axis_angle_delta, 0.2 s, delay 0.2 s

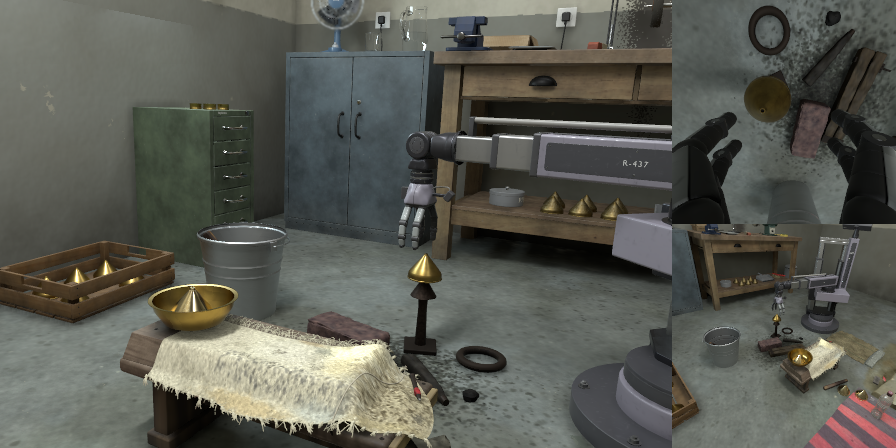R 414 -513 318, 0 1 -100, 74 67 1, 106, tips 18 -61 147, 18 61 147, -18 61 147, -18 -61 147. Camera 1055 792 662, -29 -93 -21, -96 29 3

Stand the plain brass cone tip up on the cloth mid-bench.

position: -3.0 -1.1 0.0; rotation: -0.88 -0.48 -0.01 0.8; gripper: 10.6; thumb: 0.0 0.0 0.0; index: 0.0 0.0 0.0; middle: 0.0 0.0 0.0; ring: 0.0 0.0 0.0
